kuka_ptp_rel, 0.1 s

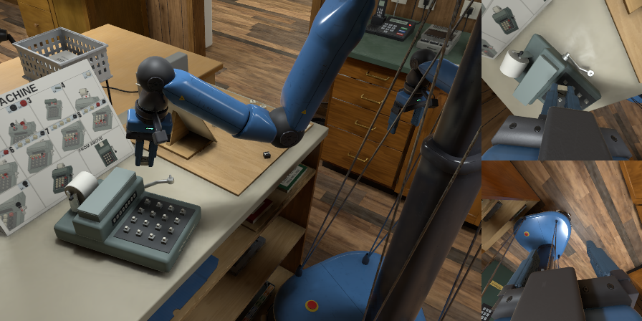R joints -1 -37 131 0 -94 0, 209 -215 875, 0 0 -100, 0 -100 0, 94. L joints 72 13 112 3 -113 -87, 226 636 1013, 11 19 -98, -28 -94 -21, 18. Torso joints 760. Base. Camera -570 818 1636, 69 -38 -62, -46 -89 3

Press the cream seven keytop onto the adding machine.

L: PTP_REL {A1 1.88, A2 1.67, A3 -4.04, A4 -1.57, A5 0.84, A6 -8.27}
L: GRIP(0.0)
